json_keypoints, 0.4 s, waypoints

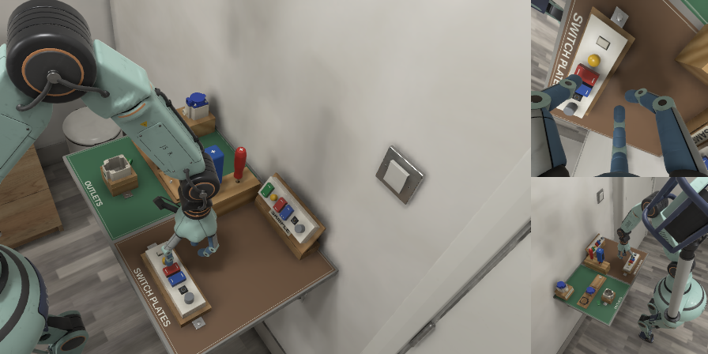R 400 -74 886, -1 0 -100, 99 14 -1, 51, tips 0 -66 144, 15 9 146, -15 8 147. Base. Camera 164 -578 1776, 42 53 -74, 86 -49 14
{"arm": {"points": [400.8, -73.4, 1006.1, 364.8, -78.4, 886.3, 435.0, -68.8, 885.8], "thumb": [0.0, -65.5, 144.5], "index": [15.1, 9.0, 146.4], "middle": [-15.0, 8.5, 146.6]}, "base": [0.0, 0.0, 0.000]}

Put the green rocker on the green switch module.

{"arm": {"points": [400.2, -4.9, 1040.9, 370.6, -22.1, 921.1, 429.3, 11.3, 920.8], "thumb": [0.0, -60.9, 146.1], "index": [15.8, 9.5, 146.3], "middle": [-14.9, 8.3, 146.6]}, "base": [0.2, 0.0, 0.000]}
